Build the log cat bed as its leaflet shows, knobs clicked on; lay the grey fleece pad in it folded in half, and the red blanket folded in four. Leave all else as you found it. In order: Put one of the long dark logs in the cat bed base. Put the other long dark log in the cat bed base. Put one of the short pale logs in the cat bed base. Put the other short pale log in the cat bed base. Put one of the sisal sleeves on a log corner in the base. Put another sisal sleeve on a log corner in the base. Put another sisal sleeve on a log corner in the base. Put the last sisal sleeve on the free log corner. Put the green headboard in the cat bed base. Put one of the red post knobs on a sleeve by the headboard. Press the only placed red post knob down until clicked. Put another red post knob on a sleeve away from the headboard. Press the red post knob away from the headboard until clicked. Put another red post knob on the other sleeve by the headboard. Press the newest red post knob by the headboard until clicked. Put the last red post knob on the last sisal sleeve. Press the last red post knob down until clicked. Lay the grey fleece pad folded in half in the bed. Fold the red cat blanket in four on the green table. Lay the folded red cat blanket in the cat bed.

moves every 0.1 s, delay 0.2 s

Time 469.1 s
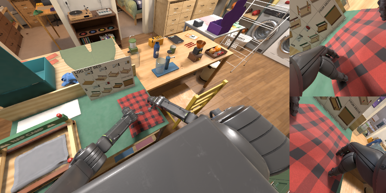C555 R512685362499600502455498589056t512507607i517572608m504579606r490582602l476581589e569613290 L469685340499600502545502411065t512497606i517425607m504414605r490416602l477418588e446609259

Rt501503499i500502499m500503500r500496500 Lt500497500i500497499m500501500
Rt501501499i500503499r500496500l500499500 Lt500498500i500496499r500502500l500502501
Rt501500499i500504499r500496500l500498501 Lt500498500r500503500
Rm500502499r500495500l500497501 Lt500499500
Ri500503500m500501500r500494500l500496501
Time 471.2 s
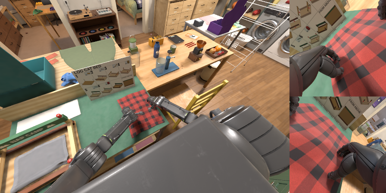C555 R512685361499600502455498589064t512501604i517580606m503577605r489582601l476580590e569613289 L469685340499600503545503411030t513475603i517439605m504425605r490432602l476438592e447609258

Rt501497500m499504500r500500501l500496502 Lr500501500
Rt501502500i500496500m500498500r500494501 Lt499508501i501497500r500499500l500498500
Rt500503500m500497500 Lt499513502i501492500m500504500r500497500l501494501
Ri500496500 Lt499517501i501488500m500502500r500494500l501489500
Ri500499500m500499500r500493500l501498501 Lt500518501i500488500m500501500l500489499
Rt501520500i500492501m500495500r500490500l501496500 Lt500520501i500490500r500493500l500493499
R501504497t502533496i500484500m500491499 Lt500521500i500491500m499502500r500494500
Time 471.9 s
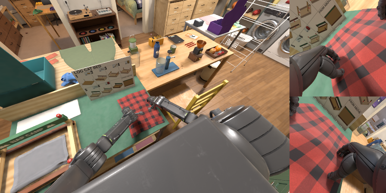C555 R512685361499600502454498589063t512500604i518578605m503575605r489581602l476576591e569613289 L469685340499600503545503411037t513479604i518435605m504425605r490431602l477431593e447609258

Rt503537494i500482499m500490499 Lt500524500i500493500m499503500r499494500
R501505498i500485499m500491499r501492500l499499499 L499503497t500525499r499495500
Rt502523495i500490498m500492499r501488500l499495499 Lt500525498
Rt500505499i500492499m500491500r500485500l499491499 L499504496t500526497m499503500
R502503496t498483505i500500501m500497501r500488500l499494498 L500504495t500525497i500503500m499502500
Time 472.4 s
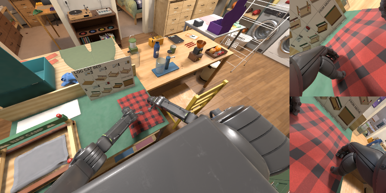C555 R512685361499600502454498589027t514526602i518565605m504568604r489574602l478569593e569613289 L469685340499600502545502411050t513486605i518423605m504425605r489425602l477424591e447609258

Rt498477505i500508501m500505501r500498500l500507499 Lt500511499i500501500r500502500l500503500
R500499498500500500500t499474503i500516500m500513501r501505500l500515499 L500499498500500500500t500495500i500506500m500503500r500504500l500504500
R500499499t500475501i500518499m500514500r501507500 Lt501483498i500510500m500506499
Rt500474500i500515499m500513500r501506500 Lt501480497i500511500m500508499r500505500l500502500
Rt500480498i500504499r500505499l500501500 Lt502479496i500511499m500509499r500507500l500504500
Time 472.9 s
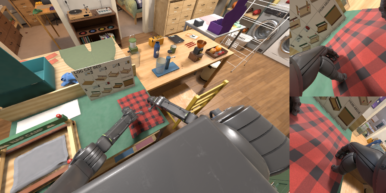C555 R512685361499600503454497589032t513521604i518566605m504567605r489570602l477570592e569613288 L469685340500600502545502411053t513492605i518425605m503426605r489425602l477428592e447609258

Rt500485498i500497501r500504499 Lt501483495i500512498m500511499r500511500l500509500
Ri500495501m499502500 Lt500491498m500510500r500512500l500510500
Rt500494499m499500500r500501500 Lt498515504i500498501m500501501r500508500l500506500
Rt500497499i500498500m499499500 Lt498524504i500489501m500491501r500496500l500493500
Rt500499500m500497500 Lt499526503i500484501m500485501r501486500l500486500
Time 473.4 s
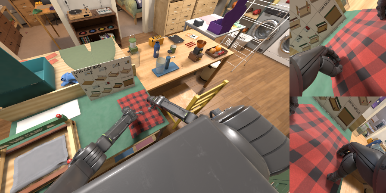C556 R511685361499600503454497589067t513498604i518576605m503579605r490576602l477576591e569613288 L469685340499600502545502411012t514466600i518443604m503440604r489436602l477437592e447609258

Rt500501500m500496500r500499501 Lt500518500m500485500r501484499
Rt500503500m500495500r500498501 Lt500514500m500487500r501486499
Rt499504500m500495500 Lt500510499r500491499
Rt499505501m500495500r499497500 Lt500507500m500494500
Rt499506501m500494500 Lm500497500r499500500
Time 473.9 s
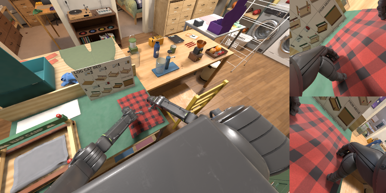C555 R511685362499600503454497589066t513497603i518574605m503578605r490577602l477576591e569613288 L469685340499600502545502411055t512494604i518427605m504425605r490423602l476425592e446609258

R500499499t500507500r499496500 L500498499i500499500r499505501l500499500
R500496499t500508500m500494500r500497500 L500494499t500496500i500503500m500499500r500506501l500503500
R500491499t500508500r500497500 L499490499t501486500i500507500m500503500r500510500l500504500e491499500
R499487499m500495499 L499487498t501476499i500512500m500507500r500507500l500503500e487498501
R497484499t500500501m500499500r500501500 L497485499t500501500i500496500m500503500r500499500l500498499e484496503
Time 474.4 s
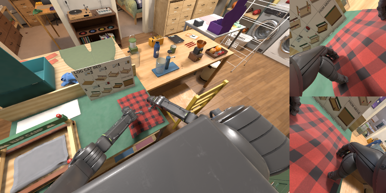C555 R511685362499600503454497589058t513504604i518574605m503575605r489574602l477576591e569613288 L469684340499600502545502411062t512499604i518427605m504422605r489423602l477425592e446609258

R495484500t500498501m500502500 L495485500l500494498e483494505
R490485503m500503500 L488485503m500499500e480492507
R483485506 L480485505r500499500e476489509
R475485509499500499500t500499500 L471484508499500499500l499495499e473487509
R467483512498500499500 L463483510e471486507
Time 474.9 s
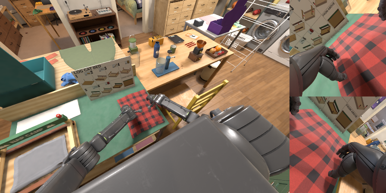C555 R510679362499600503454497589055t513506605i518574605m503572605r489574602l477576591e571612288 L467679341499600502545502411055t513494605i518426605m504426605r490425602l478429593e439607259

R461481515498500499500 L456481513498500499500e471487506
R455478517498500499500 L451479514e472486505
R452477518498500499500 L448477516498500499500e472484505
R451476518498500499500 L447476516
R453477517498500499500 L448477515498500499500
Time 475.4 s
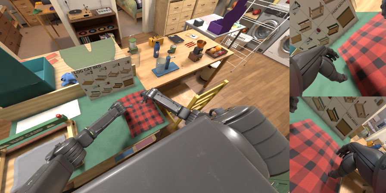C556 R497672368500600501454500589056t512505605i518574605m503573605r489574602l477576591e560612295 L452672346500600500545500411057t513496604i518426605m504426605r490425602l477424591e427602261

R457478516 L452478514
R462480514499500499500 L459481512
R468483511499500499500 L466484510
R476487508 L474488507499499500500
R483491505 L480491504
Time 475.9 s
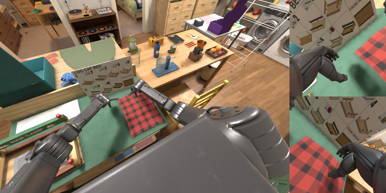C556 R478663376501600498454503589056t512505605i518574605m503573605r489574602l477576591e543609305 L431662353502600498545497411057t513496604i518426605m504426605r490425602l477424591e418595263

R490494503500500500500 L488494502
R495496501 L494496501500500500500
hold
hold
hold
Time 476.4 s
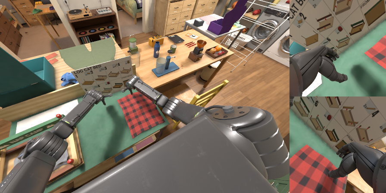C556 R470659378502600497454504589056t512505605i518574605m503573605r489574602l477576591e536606308 L423659355502600497546496411057t513496604i518426605m504426605r490425602l477424591e416592265

hold
hold
R501500499
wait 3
B500497500
B500487500
B501472500
B501459501
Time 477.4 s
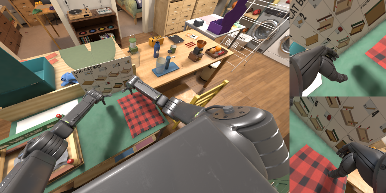C556 R471659379502600497455504589056t512505605i518574605m503573605r489574602l477576591e536606308 L423659356502600497546496411057t513496604i518426605m504426605r490425602l477424591e416592265

B501451501
B501448500
B501452500
B501463500
B500478500
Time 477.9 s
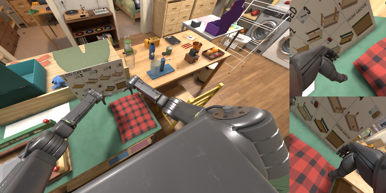C556 R471660379502600496455504589056t512505605i518574605m503573605r489574602l477576591e535606308 L423659356502600497546496411057t513496604i518426605m504426605r490425602l477424591e415592265

hold
hold
hold
hold
hold
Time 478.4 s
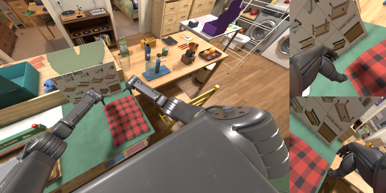C556 R470659378502600497454504589056t512505605i518574605m503573605r489574602l477576591e534606308 L422659355502600497546496411057t513496604i518426605m504426605r490425602l477424591e414592264

hold
hold
hold
R499498498500500500500
hold
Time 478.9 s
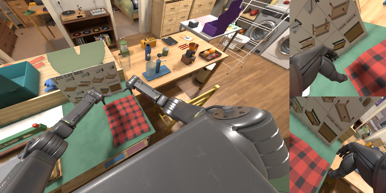C556 R470660378502600496455504589056t512505605i518574605m503573605r489574602l477576591e535606308 L423659355502600497546496411057t513496604i518426605m504426605r490425602l477424591e415592264

hold
hold
R501501499 L501500499
R500506499e498506501 L500506499e502506502
R500514498e498514501 L500514498e502515502
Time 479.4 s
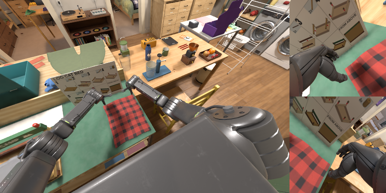C556 R471659379502600496455504589056t512505605i518574605m503573605r489574602l477576591e536606308 L423659356502600497546496411057t513496604i518426605m504426605r490425602l477424591e416592265

R500523498e497522501 L500524498e502523502
R500530499e497525501 L500530499e504527502
R500532499e496526501 L500531499e504528503
R500528499e497526501 L500528499e503527502
R500526499e498526501 L501526499e502526502
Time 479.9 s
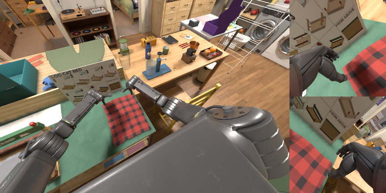C556 R471660379502600496455504589056t512505605i518574605m503573605r489574602l477576591e535606308 L423660356502600497546496411057t513496604i518426605m504426605r490425602l477424591e416592265

R501523499e499526501 L501524498e501526501
R501519499e500525502 L501519498e498525501
Re500517502 Le498516501
R500504499
L500500499
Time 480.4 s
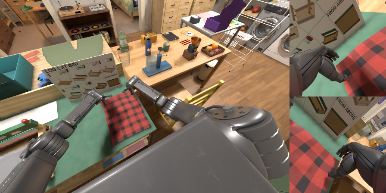C556 R471660379502600496455504589056t512505605i518574605m503573605r489574602l477576591e535606308 L423660355502600497546496411057t513496604i518426605m504426605r490425602l477424591e416592265

hold
hold
hold
R499501501 L499501500
R498502502 L498503502
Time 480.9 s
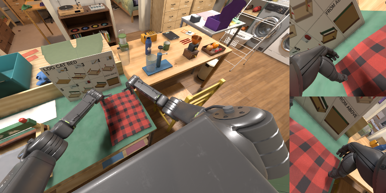C556 R471659379502600496455504589056t512505605i518574605m503573605r489574602l477576591e536606308 L423659356502600497546496411057t513496604i518426605m504426605r490425602l477424591e416592265

R496503504 L497505503
R496504505 L496506503
R497506504 L497506503
R498506502 L498507502
R499506501 L499507500500500500500
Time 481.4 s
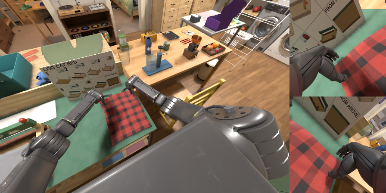C556 R469661380502600496455504589056t512505605i518574605m503573605r489574602l477576591e533605309 L422661357502600497546496411057t513496604i518426605m504426605r490425602l477424591e417592266

R500506500 L500507499
R500506499 L501506499
R500506498 L501505499
L500504498
hold
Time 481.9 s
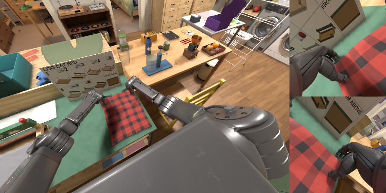C556 R469664381502600496455504589056t512505605i518574605m503573605r489574602l477576591e531605309 L421664358502600496546496411057t513496604i518426605m504426605r490425602l477424591e420592268

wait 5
Rt501500499 L501499498
hold
hold
Rt501499500
hold
hold
R500500499
R500502499 L500501498
R500503499 Lt500501500
R501504499 L500502498
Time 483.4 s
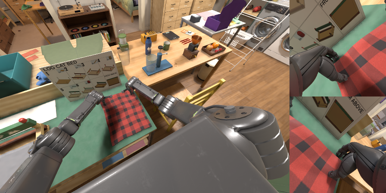C556 R469665381502600496455504589056t513505604i518574605m503573605r489574602l477576591e531605309 L422665357502600496546496411057t513495604i518426605m504426605r490425602l477424591e421592268

R501504498t500500501 L501502499
Rt500501501 L501503499
R501503498
hold
Rt501500500 Lt501502500
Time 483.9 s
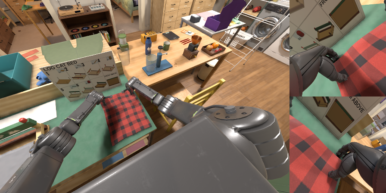C555 R469665382502600496454504589056t512505605i518574605m503573605r489574602l477576591e530604310 L422666358502600496546496411056t512495604i518426605m504426605r490425602l477424591e422592269

hold
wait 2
R501503499500500500500t502500500 L500502498499500500500
R501503499498500499500 L499503498498500499500t502502500
R501503499497500499500 L499503499497500499500
R501503499 L500503499498500499500
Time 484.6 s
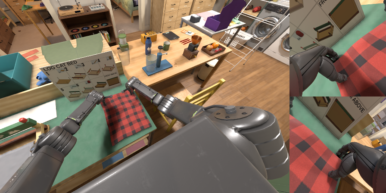C555 R469666382503600496454505589056t512505604i518574605m503573605r489574602l477576591e530604310 L422666358502600495545495411057t512495604i518426605m504426605r490425602l477424591e422592269

R501503499
hold
Lm500500501
Ri500499500m500501501
hold
Lt502502501
Rt502500501
hold
Rt501503500i500497500m500498500r500497500l500497500 Lt501500500i500504500m500503500r500503500l500504500
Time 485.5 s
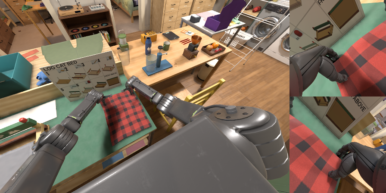C555 R468666382503600493454507589056t512505604i518573605m503573605r489574602l477576591e529603311 L421666358503600493545493411057t512495604i518426605m503426605r490425602l477424591e423591271

Ri500495500m500495500r500495500l500495500 Lt501499499i500506500m500505500r500505500l500506500
Ri500495500l500495500 Lt500499499l500506500
Rt500505500i500495500r500495500l500495500 Lt500496500i500505500r500505500l500505500
Ri500495500m500495500r500495500l500495500 Lt501494500i500505500r500505500l500506500
Ri500495500r500495500l500495500 Li500505500r500505500l500506500
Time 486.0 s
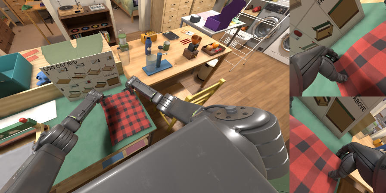C555 R468666382503600493454507589054t512504604i518569605m503572605r489569602l477570592e529603311 L421666358503600493545493411055t512496604i518431605m503427605r490430602l477430591e423591271

Ri500495500m500495500r500495500l500495500 Li500505500m500500501r500505500l500506500
Rt501506500i500495500m500495500r500495500l500495500 Lt501494500i500505500r500505500l500506500
R501504499i500495500m500495500r500494500l500495500 L500503498t501498500i500505500r500505500l500505500
Rt501501500i500495500m500495500r500494500l500495500 Li500505500r500505500l500505500
Ri500494500m500495500r500494500l500495500 Li500505500r500506500l500505500
